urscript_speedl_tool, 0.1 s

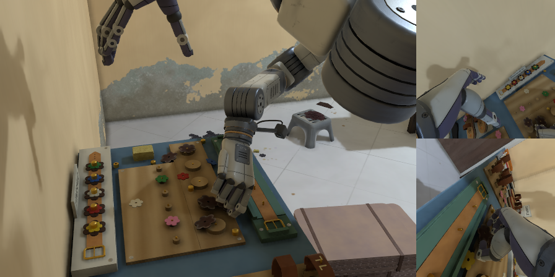R 26 545 695, -42 90 -10, 22 0 -97, 24, tips 16 19 106, 17 73 108, 6 44 73, -10 40 65, -21 39 59. L -93 191 625, 0 100 0, 99 0 14, 96, tips 15 12 123, 21 -106 124, 4 -106 125, -13 -107 122, -28 -104 102. Base. Camera 546, -1 48 88, 100 1 0

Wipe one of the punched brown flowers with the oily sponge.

speedl(in_tool([0.000, 0.000, 0.000, 0.00, 0.00, 0.00]), a=5) # right
rq_move(231) # right
set_thumb([0.000, 0.000, 0.000]) # right
set_index([0.005, -0.014, -0.001]) # right
set_middle([0.000, 0.000, 0.000]) # right
set_ring([0.000, 0.000, 0.000]) # right
set_little([0.000, 0.000, 0.000]) # right
speedl(in_tool([0.000, 0.000, 0.000, 0.00, 0.00, 0.00]), a=5) # left
rq_move(0) # left
set_thumb([0.000, 0.000, 0.000]) # left
set_index([0.000, 0.000, 0.000]) # left
set_middle([0.000, 0.000, 0.000]) # left
set_ring([0.000, 0.000, 0.000]) # left
set_little([0.000, 0.000, 0.000]) # left
set_base([0.000, 0.000, 0.00])
